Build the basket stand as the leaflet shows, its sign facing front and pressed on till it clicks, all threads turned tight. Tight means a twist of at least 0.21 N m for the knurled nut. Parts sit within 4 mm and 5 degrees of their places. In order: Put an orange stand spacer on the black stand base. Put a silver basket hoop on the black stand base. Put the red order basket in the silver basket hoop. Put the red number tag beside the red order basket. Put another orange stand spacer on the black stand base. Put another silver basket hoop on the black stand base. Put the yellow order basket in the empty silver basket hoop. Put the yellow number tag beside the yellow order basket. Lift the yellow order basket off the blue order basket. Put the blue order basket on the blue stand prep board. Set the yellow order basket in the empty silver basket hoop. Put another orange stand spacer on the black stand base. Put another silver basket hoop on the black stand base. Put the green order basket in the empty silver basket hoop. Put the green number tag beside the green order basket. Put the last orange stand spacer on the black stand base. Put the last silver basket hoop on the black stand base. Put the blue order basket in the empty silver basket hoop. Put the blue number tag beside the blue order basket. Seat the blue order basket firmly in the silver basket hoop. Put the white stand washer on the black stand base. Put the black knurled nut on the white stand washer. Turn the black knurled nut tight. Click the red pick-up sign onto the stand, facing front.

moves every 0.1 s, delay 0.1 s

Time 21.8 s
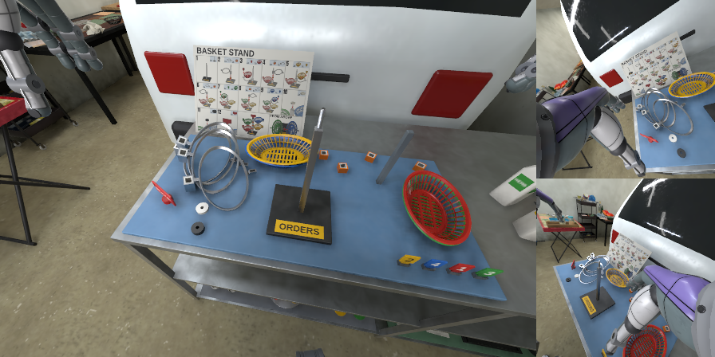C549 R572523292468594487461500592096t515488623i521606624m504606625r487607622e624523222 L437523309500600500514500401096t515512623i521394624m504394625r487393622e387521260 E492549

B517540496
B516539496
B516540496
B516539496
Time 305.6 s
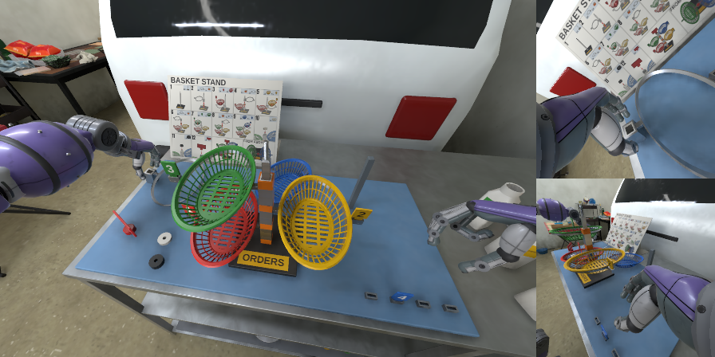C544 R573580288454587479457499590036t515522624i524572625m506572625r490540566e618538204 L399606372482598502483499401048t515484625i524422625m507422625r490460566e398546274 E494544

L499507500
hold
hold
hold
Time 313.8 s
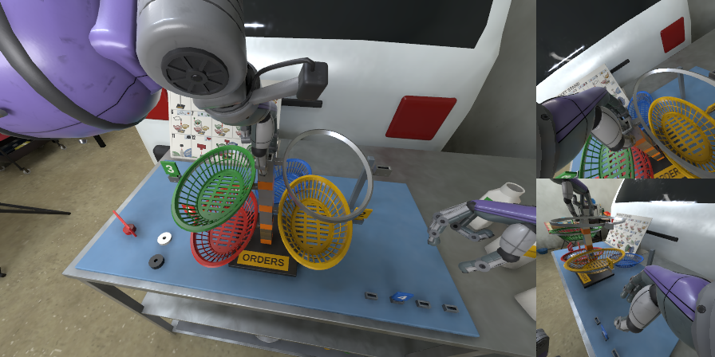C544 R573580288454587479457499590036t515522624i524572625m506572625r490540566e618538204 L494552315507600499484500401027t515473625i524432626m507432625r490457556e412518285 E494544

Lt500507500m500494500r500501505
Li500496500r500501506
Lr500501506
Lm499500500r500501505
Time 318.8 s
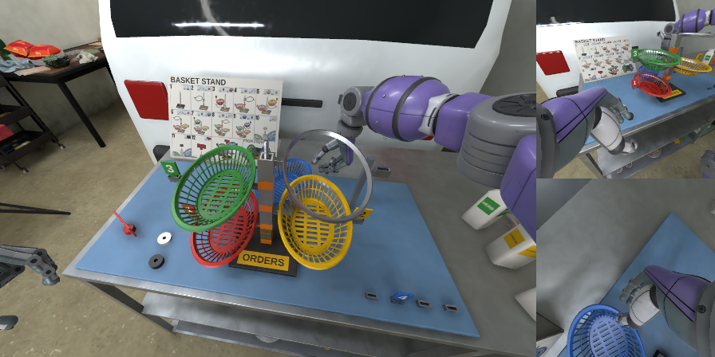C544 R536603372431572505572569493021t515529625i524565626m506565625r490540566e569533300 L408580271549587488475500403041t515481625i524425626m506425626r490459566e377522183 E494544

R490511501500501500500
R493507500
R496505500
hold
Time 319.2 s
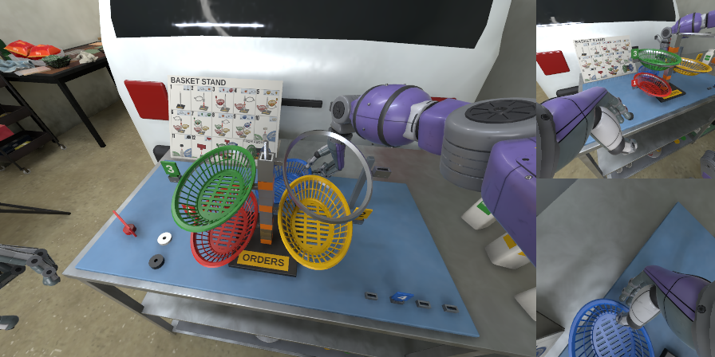C544 R532608372431572506572569492021t515529625i524565626m506565625r490540566e565535301 L408580271549587488475500403041t515481625i524425626m506425626r490459566e377522183 E494544

R499500500
hold
hold
Rt500504500i500495500m500498501
Rt500506500i500493500m500496501
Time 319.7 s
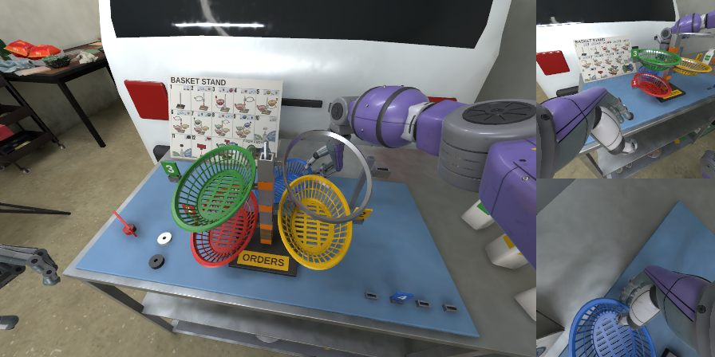C544 R531608372431572506572569492021t515529625i524565626m506565625r490540566e565535301 L408580271549587488475500403041t515481625i524425626m506425626r490459566e377522183 E494544

Ri500493499m500495500
Rt500505500i500493500m500494500
Rt500505500i500494500m500494500
Rt500505500i500494500m500495500
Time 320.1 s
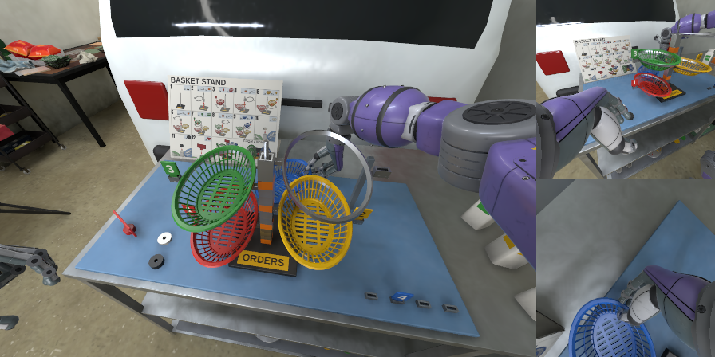C544 R531608372431572506572569492007t515535625i524557626m506559626r490540566e565535301 L408580271549587488475500403041t515481625i524425626m506425626r490459566e377522183 E494544

Rt500505499i500495499m500494499
Rt500505500m500494500
Rt500506498i499496499m500498499r500500499
Rt501514495i498492497m499495497r500500497
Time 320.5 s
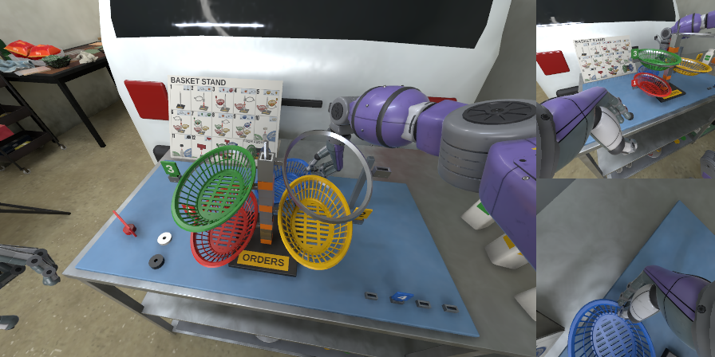C544 R531608372431572506572569492000t515538625i524553626m507553626r490540566e565535301 L408580271549587488475500403041t515481625i524425626m506425626r490459566e377522183 E494544

Rt502522490i497489495m499492494
Rt503523490i497488495m499491495r500500497
R500499500t503523490i496488495m499490495r500500497
R500496500
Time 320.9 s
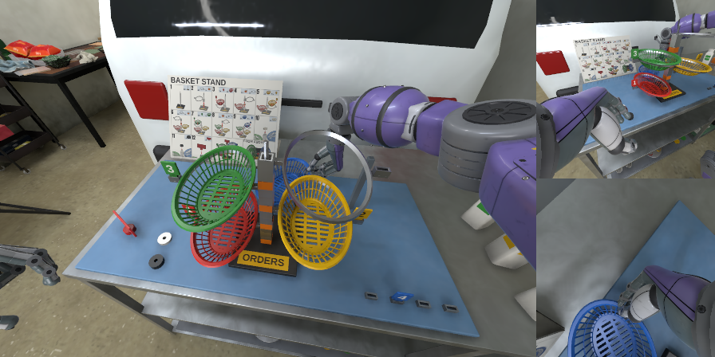C544 R531608372431572506572569492000t515540624i525552626m506553625r490540563e565535301 L408580271549587488475500403041t515481625i524425626m506425626r490459566e377522183 E494544

R500491500r500500497
R500485500i497487495r500500497
R500479500
R500472500500500499500r500501497
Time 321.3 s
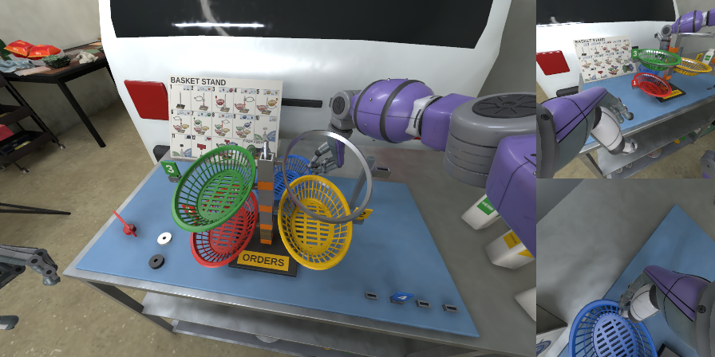C544 R531603372431572506572569492000t514540624i523552626m506553625r490540559e566533301 L408580271549586488475500403041t515481625i524425626m506425626r490459566e377522183 E494544

R500469500499500497500
R500463500499500496500
R498462500499500495500r500501499e494476500
R499468500500499496500
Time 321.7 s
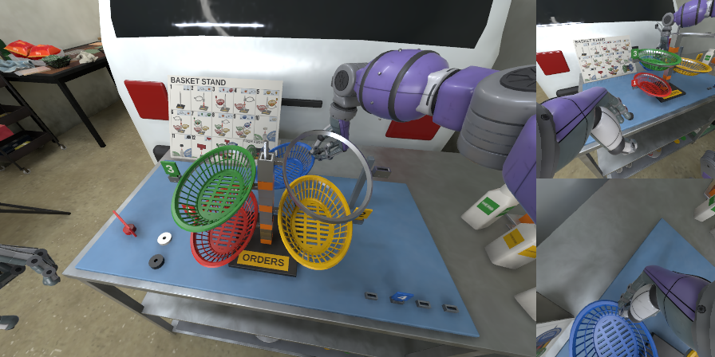C544 R531588372435575506575566492000t514540624i523551626m506553625r490541557e567526300 L408580271549586488475500403041t515481625i524425626m506425626r490459566e377522183 E494544

R499478500500499497500
R500489500
hold
R500500500
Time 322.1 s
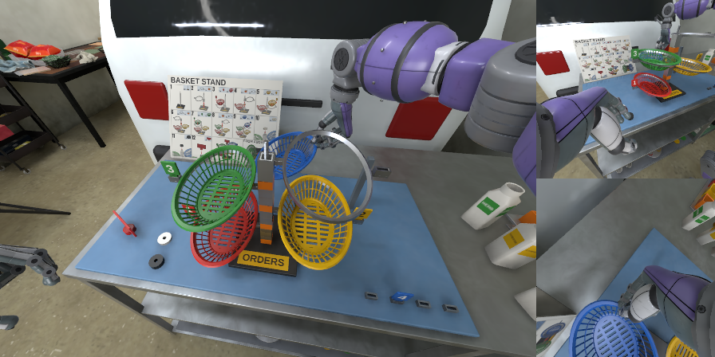C544 R531581372438578505578563492000t514540624i523551626m506553625r490542556e565520300 L408580271549586488475500403041t515481625i524425626m506425626r490459566e377522183 E494544

hold
R500498500500501500500t505526488i497486493m499488493r500501499
R499491500500504500500t505529486i496484493m499487493
R497482499501508499500t506530485i496484492
R496471498502513498500m502487493
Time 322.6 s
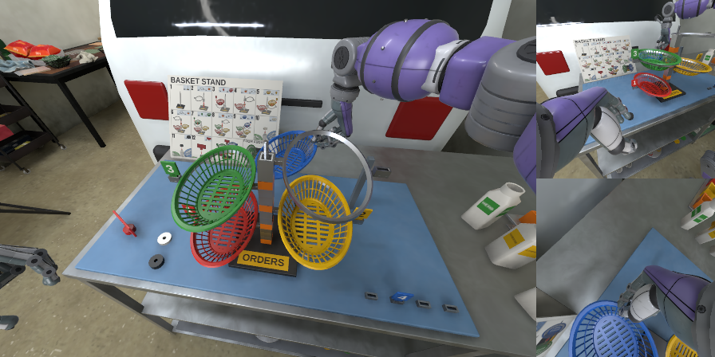C544 R531579372438578507577562490000t514540624i526550625m503552625r490543556e565519300 L408580271549587488475500403041t515481625i524425626m506425626r490459566e377522183 E494544

R495463498502516498500 L500500500
R494459498502517498500t506530485i498482491
R493458497502517498500e494474494
R493460493502512499500t504529486i499480491m503491495
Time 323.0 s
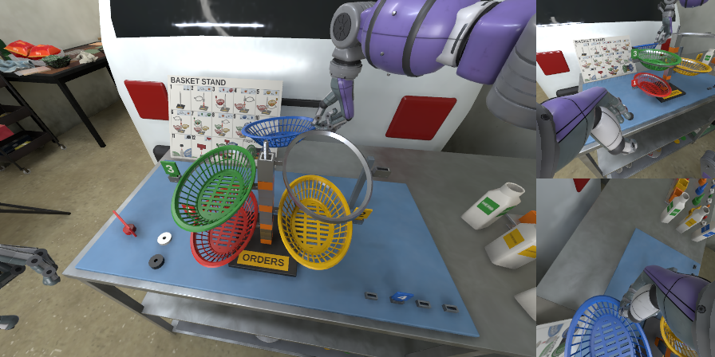C544 R529564372444579523575561475000t515541624i520553626m502550624r490543555e566510298 L408580271549586488475500403041t515481625i524425626m506425626r490459566e377522183 E494544

R493461489500506500500
R493461485499500501500
R492462480498494502500
R493462476497488503500
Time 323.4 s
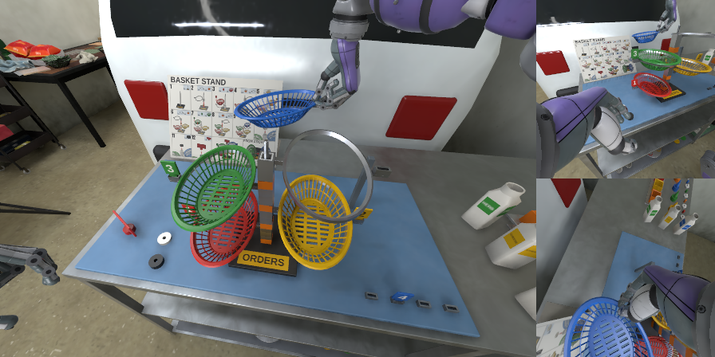C544 R526547368447580530573560467000t516540624i523552626m505551624r490543555e565501295 L408580271549586488475500403041t515481625i524425626m506425626r490459566e377522183 E494544

R492462473497484503500e507482489
R493462471497483503500t502530485e507481488
R495462472498484502500
R496468477499487501500
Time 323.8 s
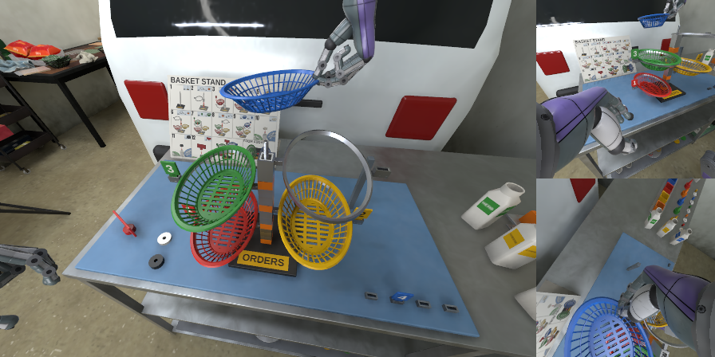C544 R522530356439578515576562481000t516540624i523552626m505551624r490543555e568493290 L408580271549586488475500403041t515481625i524425626m506425626r490459566e377522183 E494544

R497477483499490500500
R499488491
hold
R500500500
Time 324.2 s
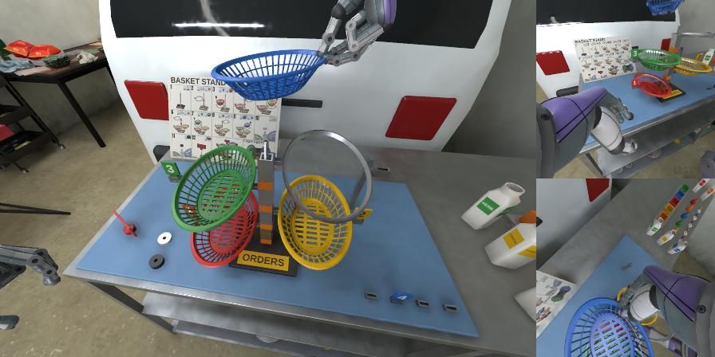C544 R521520348438578505578563491000t515540624i523552626m505551624r490543555e569489288 L408580271549586488475500403041t515481625i524425626m506425626r490459566e377522183 E494544

hold
R500499500
R500494500501500500500t501529485e501503503 L500495500e500492501
R500486499e502504507 L500487500e499481502
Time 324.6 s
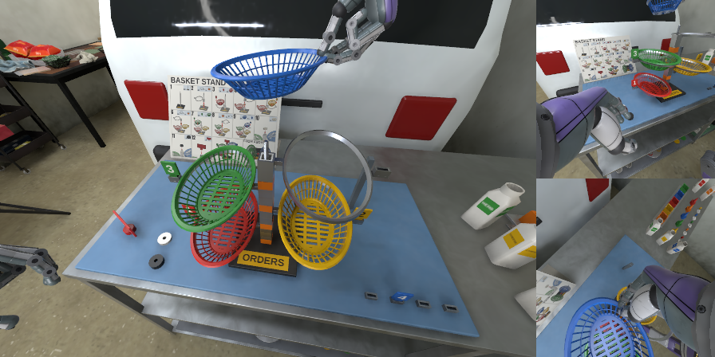C544 R521519348438578505578562491000t515540624i523552626m505551624r490543555e569489288 L408580272549586488475500403041t515481625i524425626m506425626r490459566e377522183 E494544

R501479499e500499507 L500480501501500500500e499472502
R501472499e496493506 L500474501e499469501
R500471499500500500500e492487503 L500471500e499471500
R499473499e494482499 L500473500e499473499
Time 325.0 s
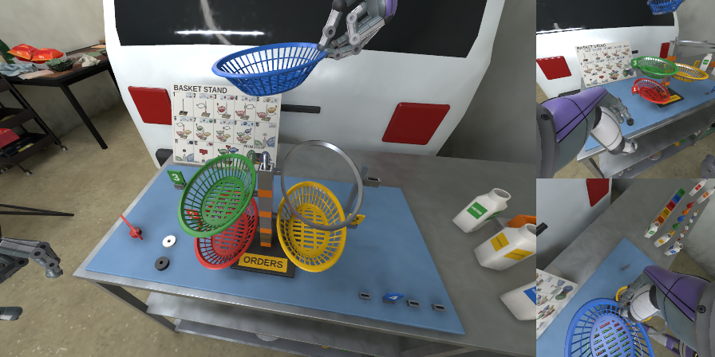C544 R521517350438578506577563492000t515540624i523552626m505552625r490543555e568497293 L408579274549587489475501403041t515481625i524425626m506425626r490459566e376520186 E494544

R499477500501500500500e495479497 L500478499500500500500e498475500
R500478500e495477495 L500478500e498475500
R500481500e495480495 L500481500e498478501
R500486501499500500500e494484497 L500485500e497481501
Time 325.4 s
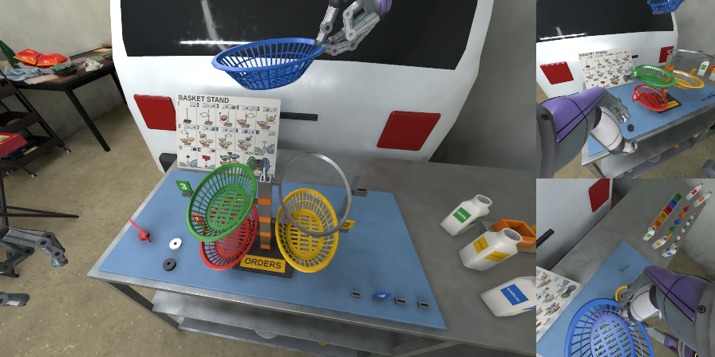C544 R521517354438578507578563493000t515540624i523552626m505552625r490543555e565498296 L408579278549587489475502403041t515481625i524425626m506425626r490459566e375519190 E494544

R500490502e494484496 L500488500e496480503
R499499503499500500500e497490498 L500496500499500500500e496484505
R500505502
R500504501 L500501500
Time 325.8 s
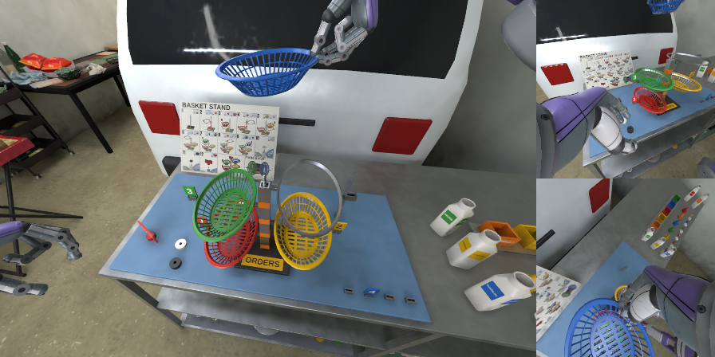C544 R520523359438578505578563492000t515540624i523552626m505552625r490543555e562500299 L407584283549586488475500403041t515481625i524425626m506425626r490459566e373520196 E494544

hold
hold
hold
B499503495
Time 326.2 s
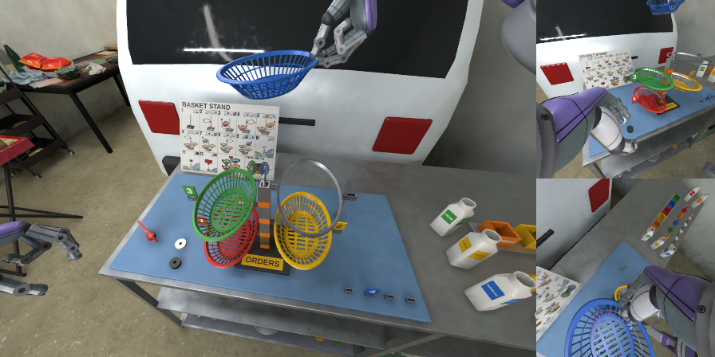C544 R520523359438578505578563492000t515540624i523552626m505552625r490543555e562501299 L407584283549587488475501403041t515481625i524425626m506425626r490459566e373519196 E494544

L500500500 B496510485
B493518472
R497498498500500500500t500529486 B491525460
B489529454
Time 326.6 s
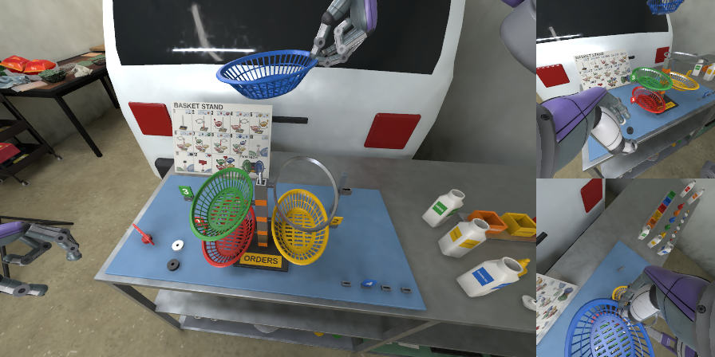C544 R520523359437578505577563492000t515540624i523552626m505552625r490543555e562501301 L407584283549587488475501403041t515481625i524425626m506425626r490459566e375519194 E494544

B489530451
B489530452
B490526458
B492519468
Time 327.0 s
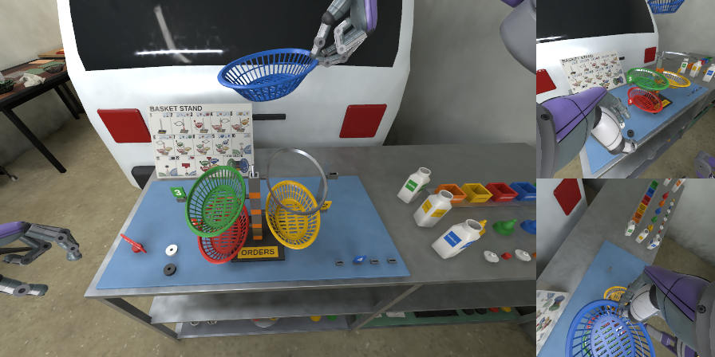C544 R520523359437578505577563492000t514540624i523551626m505552625r490543555e562501301 L407584283549587488475501403041t515481625i524425626m506425626r490459566e375519195 E494544

B496512480
hold
hold
hold
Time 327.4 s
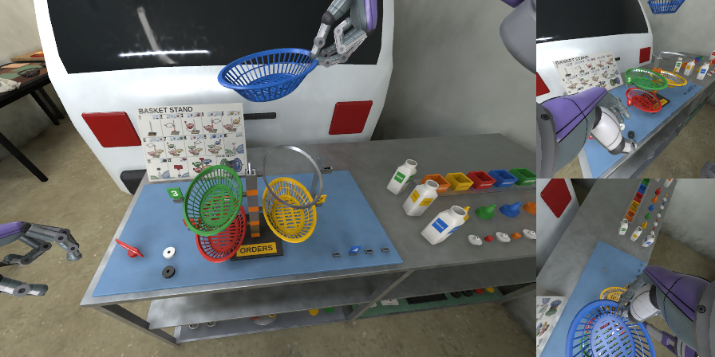C544 R520523359438578505577563492000t514540624i523551625m505552625r490543555e563501299 L407584283549586488475501403041t515481625i524425626m506425626r490459566e374519196 E494544

hold
hold
hold
hold
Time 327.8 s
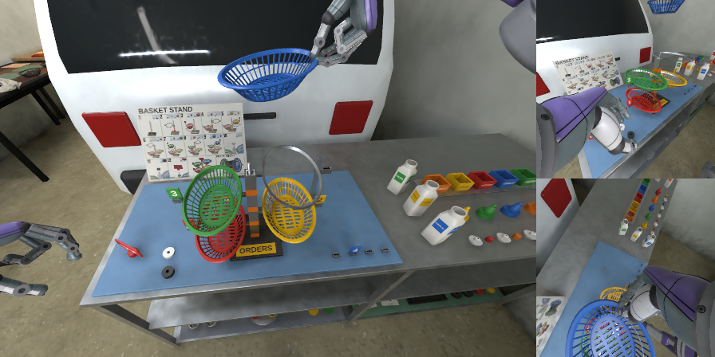C544 R520523359438578505577563492000t514540624i523551625m505552625r490543555e562501299 L407584283549587488475501403041t515481625i524425626m506425626r490459566e374519196 E494544

hold
hold
hold
R497511500500496500500
R495524500501492501500e510505501
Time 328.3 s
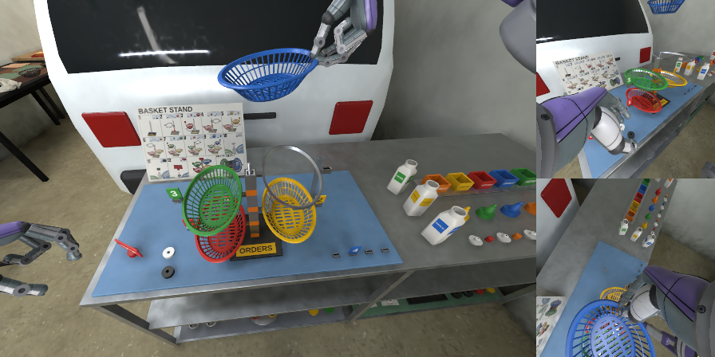C544 R520523359438578505577563492000t514540624i523551625m505552625r490543555e562501299 L407584283549587488475501403041t515481625i524425626m506425626r490459566e373519196 E494544

R494535501501487501500e513506499
R494540500500483501500e511512501
R496537501499482501500
R499530502499482501500
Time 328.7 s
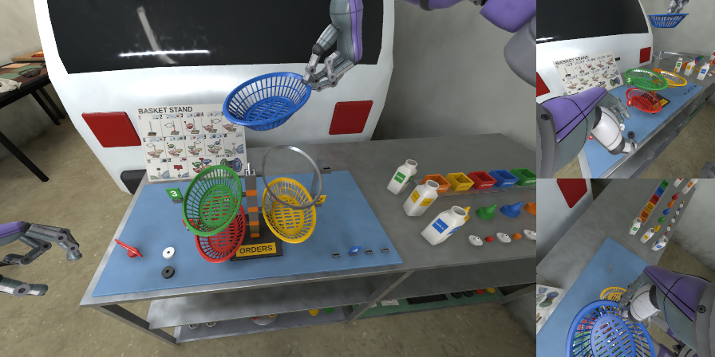C544 R517537359437577494577563507000t514540624i523551625m505552625r490543555e566504299 L407584283549587488475501403041t515481625i524425626m506425626r490459566e373519196 E494544

R503523502499481500500
R505519502498481499500
R505517502498482499500
R505519503498482499500
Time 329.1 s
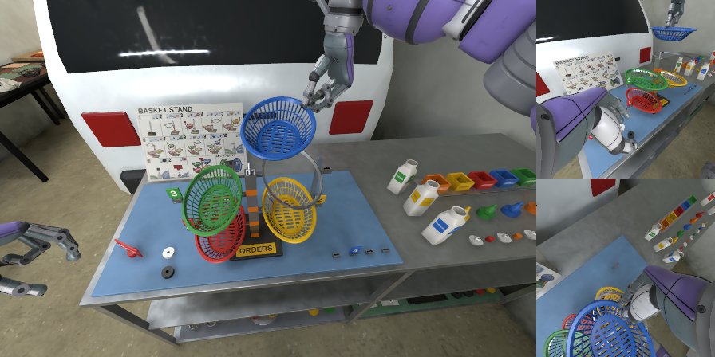C544 R518548359441577475572564526000t514540624i523551625m505552625r490543555e566510301 L407583283549587488475501403041t515481625i524425626m506425626r490459566e373519196 E494544

R505520503499485499500
R504522501499488500500
R502513500499493500500
hold
